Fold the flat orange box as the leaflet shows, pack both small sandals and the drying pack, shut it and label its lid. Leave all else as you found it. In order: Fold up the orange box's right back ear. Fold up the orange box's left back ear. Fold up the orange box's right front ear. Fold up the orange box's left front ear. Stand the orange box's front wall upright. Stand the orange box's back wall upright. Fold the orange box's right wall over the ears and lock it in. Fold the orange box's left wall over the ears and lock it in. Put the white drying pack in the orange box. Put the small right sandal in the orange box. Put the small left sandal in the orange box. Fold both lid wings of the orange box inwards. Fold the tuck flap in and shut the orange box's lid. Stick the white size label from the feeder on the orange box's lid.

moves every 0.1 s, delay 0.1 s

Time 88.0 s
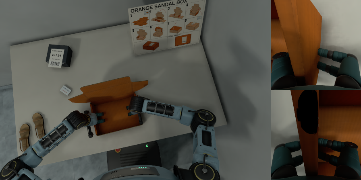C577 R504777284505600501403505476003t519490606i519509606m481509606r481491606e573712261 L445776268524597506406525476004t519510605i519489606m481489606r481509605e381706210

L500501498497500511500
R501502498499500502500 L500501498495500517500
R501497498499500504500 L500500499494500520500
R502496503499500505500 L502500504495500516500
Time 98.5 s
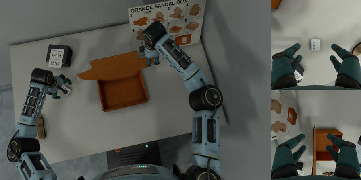C577 R517714339500600500523500403056t519464631i519536632m481537631r481464631e563672280 L399753309500600500444500417078t519546631i519452631m481453631r481548631e388700233

L491537507500499500500t500494500i500505500m500506500r500495500
L492541507501499500500t500494500i500505500m500506500r500495500
L494539505t500494500i500505500m500505500r500495500
L497534502t500495500i500505500m500505500r500495500
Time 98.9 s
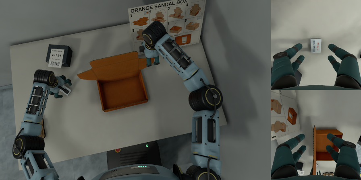C577 R517714339500600500523500403056t519464631i519536632m481537631r481464631e564672280 L396766312500600499445500417065t519539631i519458631m481460631r481542631e392702235

L500527500t500495500i500505500m500505500r500495500
L501521499t500495500i500505500m500505500r500495500
L501513499t500495500i500505500m500505500r500495500
L500506499t500495500i500505500m500505500r500495500
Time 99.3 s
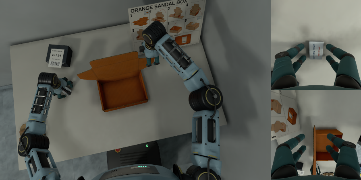C577 R517714339500600500523500403056t519464631i519536632m481537631r481464631e564672280 L396775312500600500445500417054t519533631i519463631m481465631r481537631e395705237

Lt500495500i500505500m500505500r500495500
Lt500495500i500505500m500505500r500495500
Lt500496500i500505500m500505500r500495500
Lt500495500i500505500m500505500r500495500
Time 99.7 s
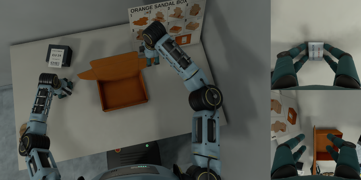C577 R517714339500600500523500403056t519464631i519536632m481537631r481464631e564672280 L396776312500600500445500417044t519528631i519468631m481470631r481532631e396706237

Lt500496500i500505500m500505500r500495500
Lt500498500i500505500m500505500r500495500
Lt500501500i500501500m500499500r500495500
Lt500497499i500505499m500505499r500495499
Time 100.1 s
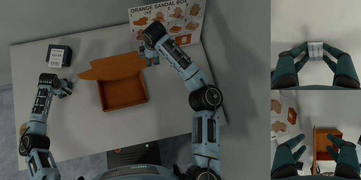C577 R517714339500600500523500403056t519464631i519536632m481537631r481464631e564672280 L396776312500600500445500417037t519525631i519471632m481474631r481527631e396706237

Lt500492498i500512497m500511497r500489497
Lt500488497i500518495m500518495r500484495
Li500518495r500484495
Lm500517495
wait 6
L501488499
L501471499
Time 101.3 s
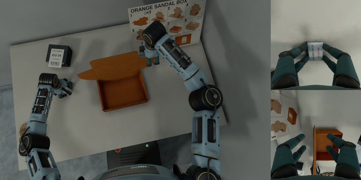C577 R517714339500600500523500403056t519464631i519536632m481537631r481464631e564672280 L396776312500600500445500417035t519523631i519472631m481474631r481526631e396706237

L501458498
L500453498
L500452498e489483502
L501452499
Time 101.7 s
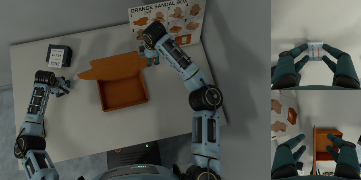C577 R517714339500600500523500403056t519464631i519536632m481537631r481464631e564672280 L396764312500600501445500417035t519523631i519472631m481474631r481526631e392703235

L501463499
hold
hold
hold
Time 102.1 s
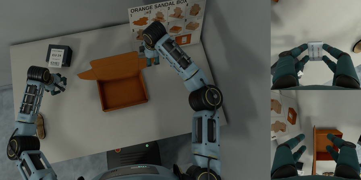C577 R517714339500600500523500403056t519464631i519536632m481537631r481464631e564672280 L396751312500600501445500417035t519523631i519472631m481474631r481526631e389698235

L515497481499504500500
L529496462500509500500
L538495448500512500500
L541495445500513500500
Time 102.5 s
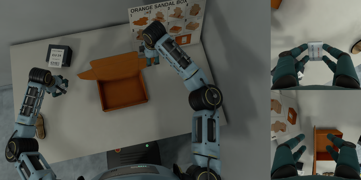C577 R517714340500600500523500403056t519464631i519536632m481537631r481464631e564672280 L400750307500600500441500419035t519523631i519472631m481474631r481526631e386699231

L544494449499514499500
L549495455499515499500
L555494470498515499500
L562494485499515500500
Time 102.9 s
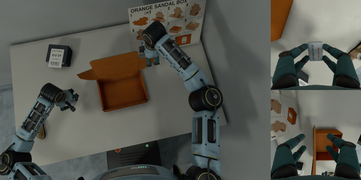C577 R517714339500600500523500403056t519464631i519536632m481537631r481464631e563672280 L415749289499600501429500430035t519523631i519472631m481475631r481526631e381700221

L566493499499514500500
L567493507499514500500
L566493512500514499500
L565494515500514499500e538499543
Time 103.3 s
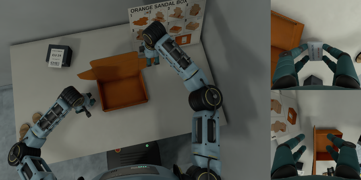C577 R517714339500600500523500403056t519464631i519536632m481537631r481464631e563672280 L434747287499600500419500442035t519523631i519472631m481475631r481526631e389705230

L561496522500513499500e540493543
L558498529500513500500
L555501536501514499500
L552503540501514499500
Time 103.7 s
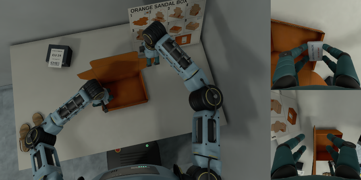C577 R517714339500600500523500403056t519464631i519536632m481537631r481464631e563672280 L457745293499600499410499457035t519523631i519472631m481475631r481526631e404704245

L546511542501513499500
L538520542501511499500
L523536537
L509548531502503499500
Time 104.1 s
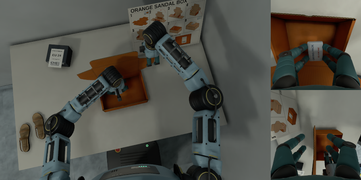C577 R517714339500600500523500403056t519464631i519536632m481537631r481464631e564672280 L477749310499600499404499474035t519523631i519472631m481475631r481526631e424700256

L499554520
L496553512
L496544505502500500500
L497533501
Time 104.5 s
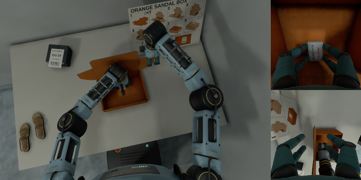C577 R517714339500600500523500403056t519464631i519536632m481537631r481464631e564672280 L479767319500600499403500477035t519523631i519472631m481475631r481526631e435701257

L497520499
hold
hold
hold
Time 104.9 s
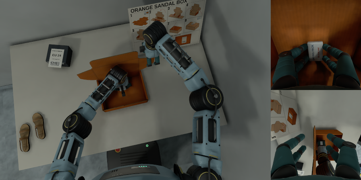C577 R517714339500600500523500403056t519464631i519536632m481537631r481464631e564672280 L479775319500600500403500477035t519523631i519472631m481475631r481526631e439703256

L499499498
hold
hold
hold
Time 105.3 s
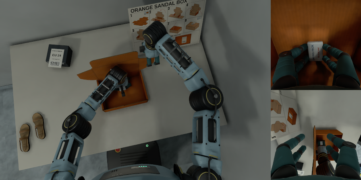C577 R517714339500600500523500403056t519464631i519536632m481537631r481464631e564672280 L479776319500600500403500477035t519523631i519472631m481475631r481526631e439703256

hold
hold
L499499498
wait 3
L499500498t500495499i500509498m500509498r500492498
Lt500501500i500501500m500501500r500501500
Lt500502500i500498500m500498500r500502500
L499496499t500504500i500496500m500496500r500504500
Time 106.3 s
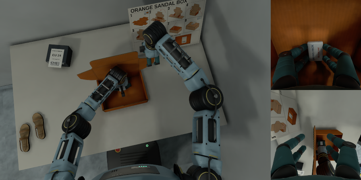C577 R517714339500600500523500403056t519464631i519536632m481537631r481464631e564672280 L478776319500600500403500477036t519524631i519472631m481474631r481526631e438704255

L500476499t500511500i500489500m500489500r500510500
L499454497t500524500i500477500m500477500r500522500
L495440489t500520500i500483500m500481500r500518500
L489439479t500512500
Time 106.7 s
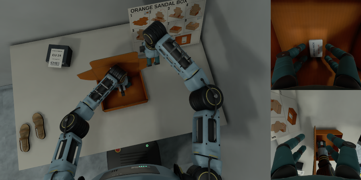C577 R517714339500600500523500403056t519464631i519536632m481537631r481464631e564672280 L479769319500600500403500477058t519536631i519462632m481464631r481536631e435702256

L481450465499499500500
L474463454499498500500i500499500m500499500
L466475448
L458482450499498500500
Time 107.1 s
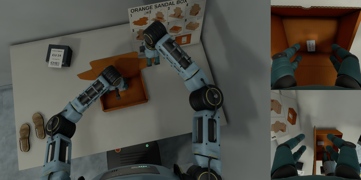C577 R517714339500600500523500403056t519464631i519536632m481537631r481464631e564672280 L473750309500600501403500476080t519548631i519452631m481452631r481548631e420703253

L449489458
L441495467498498500500
L437500473
L435503475498498501500
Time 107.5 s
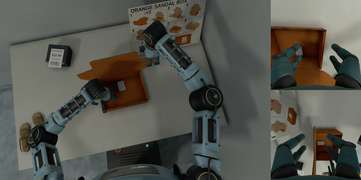C577 R517714339500600500523500403056t519464631i519536632m481537631r481464631e564672280 L459746295500600502403501474081t519548631i519451631m481452631r481548631e401705242

L436504473499498501500
L437504471499498501500
L439504468
L440504467499498501500
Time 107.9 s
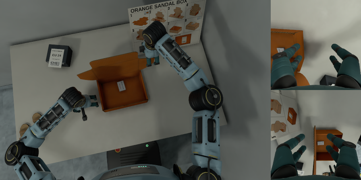C577 R517714339500600500523500403056t519464631i519536632m481537631r481464631e564672280 L437747286500600501404501472081t519548631i519451631m481452631r481548631e384701226

L440504466
L441504466500498500500
L441504467500498500500
L441504467
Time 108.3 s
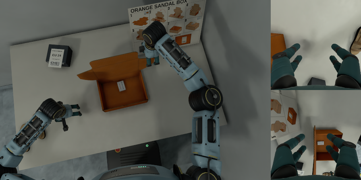C577 R517714339500600500523500403056t519464631i519536632m481537631r481464631e563672280 L412749273500600500405500470081t519548631i519451631m481452631r481548631e372688207

L441504467499498501500
L441504466
L441504466500498501500
L442503466500498500500e506458479
